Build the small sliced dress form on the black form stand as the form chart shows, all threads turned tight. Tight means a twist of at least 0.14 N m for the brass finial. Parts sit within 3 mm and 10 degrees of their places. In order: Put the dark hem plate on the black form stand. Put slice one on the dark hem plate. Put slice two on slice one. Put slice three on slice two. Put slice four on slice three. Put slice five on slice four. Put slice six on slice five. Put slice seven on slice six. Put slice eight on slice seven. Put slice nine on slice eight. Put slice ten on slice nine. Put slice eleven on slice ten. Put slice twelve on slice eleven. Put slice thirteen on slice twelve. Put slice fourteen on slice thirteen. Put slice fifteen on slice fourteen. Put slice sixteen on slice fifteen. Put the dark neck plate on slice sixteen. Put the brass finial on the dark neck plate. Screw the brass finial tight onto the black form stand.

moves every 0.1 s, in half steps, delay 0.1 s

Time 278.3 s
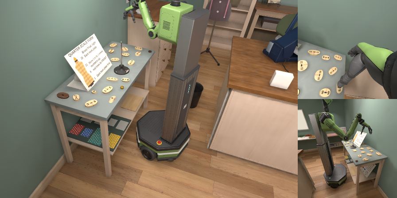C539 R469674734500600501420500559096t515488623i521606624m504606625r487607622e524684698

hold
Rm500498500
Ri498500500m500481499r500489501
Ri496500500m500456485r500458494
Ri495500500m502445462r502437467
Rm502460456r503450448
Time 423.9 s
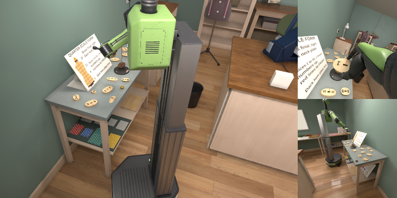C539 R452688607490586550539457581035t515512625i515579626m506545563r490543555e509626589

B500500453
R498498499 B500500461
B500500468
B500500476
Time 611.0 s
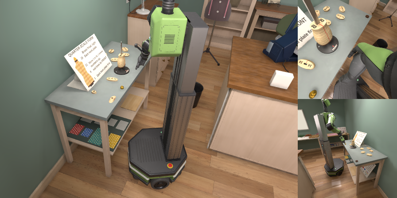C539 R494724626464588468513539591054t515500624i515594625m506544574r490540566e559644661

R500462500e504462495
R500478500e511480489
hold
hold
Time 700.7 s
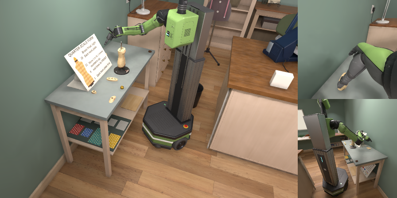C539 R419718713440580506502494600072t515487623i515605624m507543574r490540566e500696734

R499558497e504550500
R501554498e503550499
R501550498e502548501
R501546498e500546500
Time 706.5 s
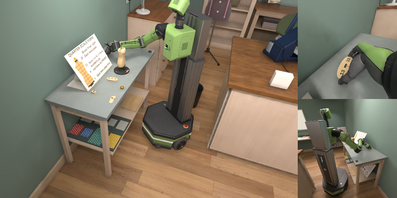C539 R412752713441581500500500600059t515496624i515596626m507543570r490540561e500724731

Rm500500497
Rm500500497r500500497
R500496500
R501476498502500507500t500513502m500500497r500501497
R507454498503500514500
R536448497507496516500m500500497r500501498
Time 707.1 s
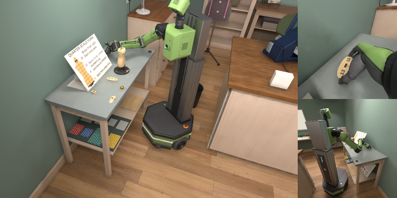C539 R412749713438579500499499600059t515496624i515596625m507543566r490541558e499722733

R565454493513492511500
R587470487512488507500m500501498r500501499
R596486479510486502500
R600498475506484496500
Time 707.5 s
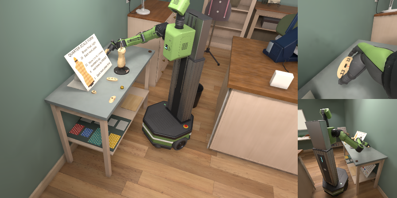C539 R426740711432574502493492599059t515496624i515596625m507544563r490542557e505713744

R596500473502484494500m500501499r500501499
R581502478500488494500
R560502485498492495500
R531502491
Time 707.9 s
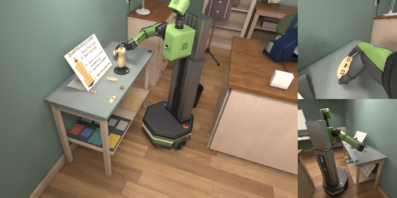C539 R444740707435576497484490598060t515496624i515596625m507545562r490543556e509707750

R510500495
hold
hold
hold
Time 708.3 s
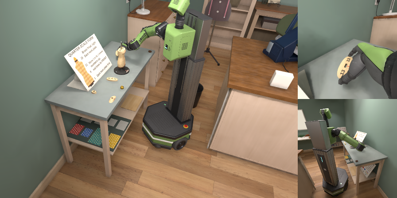C539 R447740706435576495483491598060t515496624i515596625m507545562r490543556e509707750

R500496500
R500488500e500488500
R500476500e500476500
R502466501e502464501
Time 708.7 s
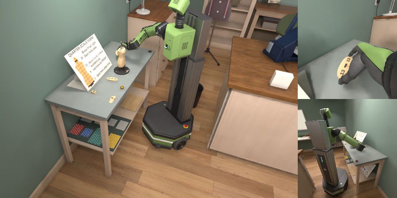C539 R446738706435576495483491598060t515496624i515596625m507545562r490543556e509705750

R502460501e500458500
R500452500e500454500
R500444500e496452499
R500440500e496452499
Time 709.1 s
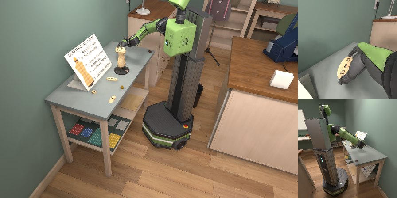C539 R447728705435576496483491598060t515496624i515596625m507545562r490543556e509696750

R500444500e496452499
R499450502e498452499
R501454503e499452502
R501450503e499452502
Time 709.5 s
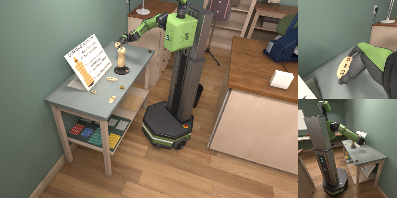C539 R447717705435576496483491598060t515496624i515596625m507545562r490543556e509686750

R499450502e498452499
R499450502e498452499
R499452502e500452500
R499452502e500452500
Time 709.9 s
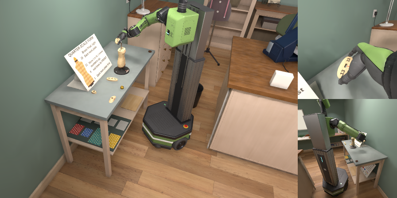C539 R447707705435576496483490598060t515496624i515596625m507545562r490543556e509675750

R500452500e500452500
R502452501e500452500
R502450501e498452499
R499450502e500452500
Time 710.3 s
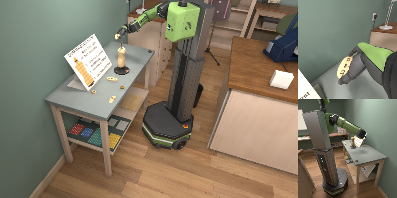C539 R447697705435576496483490598060t515496624i515596625m507545562r490543556e509665750

R499450502e498452499
R499452502e500452500
R501450503e500452500
R502452501e500452500
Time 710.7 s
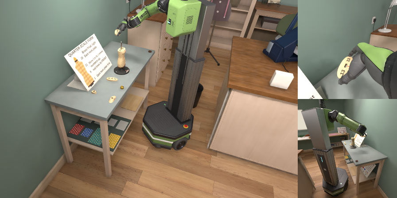C539 R447687706435576496483490598060t515496624i515596625m507545562r490543556e509655750

R500452500e500452500
R499454502e500454500
R499458502e502452501
R500466500e504456501
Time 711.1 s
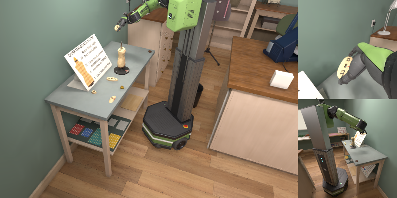C539 R447678706435576496483491598060t515496624i515596625m507545562r490543556e509645750

R502476501e502470501
R502488501
hold
R499498497
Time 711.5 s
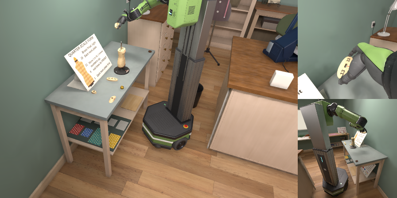C539 R447675706435576496483491598060t515496624i515596625m507545562r490543556e509641750

hold
hold
hold
B500500502
B500500510
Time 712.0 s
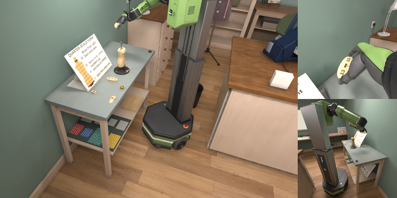C539 R447675706435576495483491598060t515496624i515596625m507545562r490543556e509642750

B500500523
B500500536
R499498497 B500500548
R499498497 B500500558
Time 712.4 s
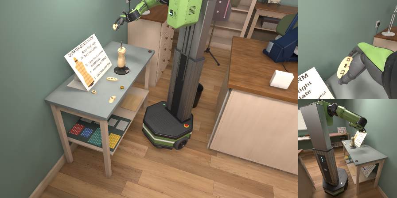C539 R442675693436576489474491596060t515496624i515596625m507545562r490543556e501642743

R499498497 B500500567
B500500573
Rt499513502i502488502 B500500579
B500500581
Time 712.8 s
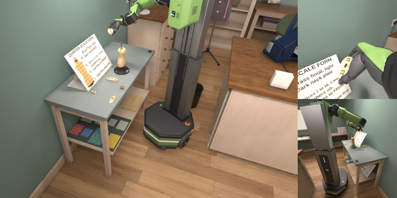C539 R437675665440576477455491589060t514496624i515596625m507545562r490543556e484642726

B500500582
B500500579
B500500576
B500500570
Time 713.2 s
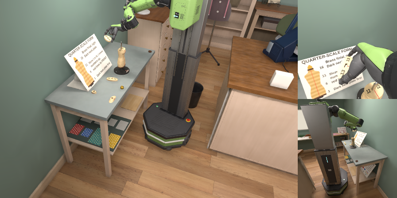C539 R438675632446576464436491576060t513496625i517597626m507545562r490543556e470642702

Rt502513501i499487501 B500500562
B500500551
B500500540
B500500528
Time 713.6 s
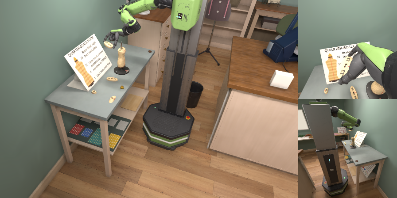C539 R443675611453576456425491565060t515496624i515596625m507545562r490543556e464642685

R501500503 B500500516
B502500505
B509500500
R500500500 B518500499
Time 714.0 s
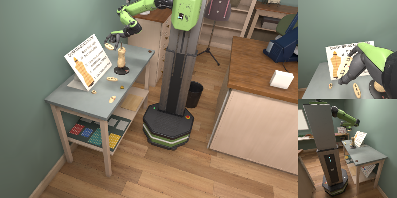C539 R444675607454576454423491563060t515496624i515596625m507545562r490543556e462642681

B529500499
B538500499
B547500500
B554500500
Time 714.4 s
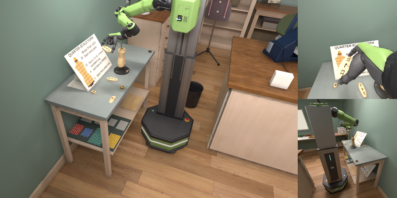C539 R439675593454576454423491563060t515496624i515596625m507545562r490543556e458642667

B560500500
B565500500
B569500500
B572500500
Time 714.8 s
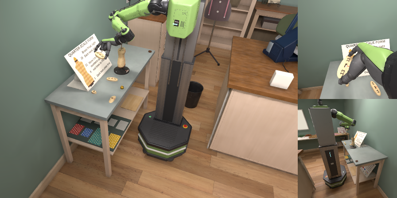C539 R431675568454576454423491563060t515496624i515596625m507545562r490543556e450642642

B573500500
B572500500
B570500499
B566500499
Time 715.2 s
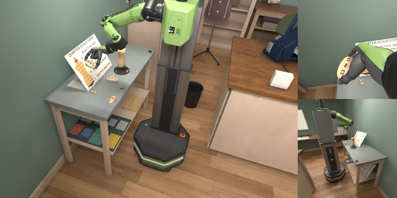C539 R422675539454576455423491563060t515496624i515596625m507545562r490543556e440642613

B562500500
B556500500
B549500500
B540500500
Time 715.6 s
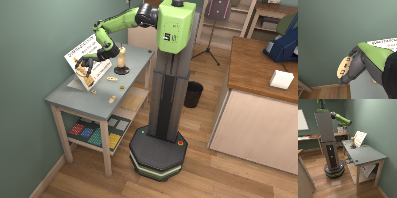C539 R414675516454576455423491563060t515496624i515596625m507545562r490543556e433642591

B532500500
B522500500
B512500500
hold
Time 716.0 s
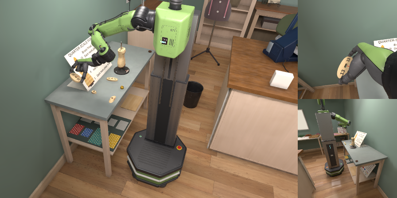C539 R411675506454576455423491563060t515496624i515596625m507545562r490543556e430642582

hold
hold
hold
hold
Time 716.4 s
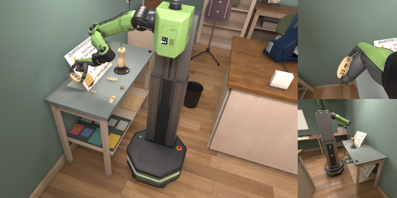C539 R411675507454576454423491563060t515496624i515596625m507545562r490543556e430642582

hold
B500500496
B500500488
B500500478
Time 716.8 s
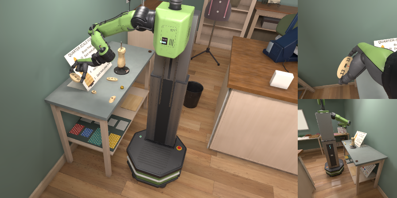C539 R411675509453576455424491564060t515496624i515596625m507545562r490543556e430642583

B500500469
R499500502 B500500460
B500500452
R501500503 B500500445
